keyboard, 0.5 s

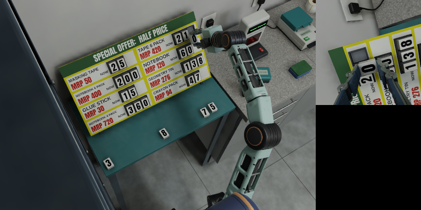R 183 1080 931, -36 70 62, 34 71 -61, 41. Base. Camera 1334, 1 87 48, 100 -2 0

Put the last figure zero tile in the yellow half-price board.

> d4 f1 w30 i3 j1 x9
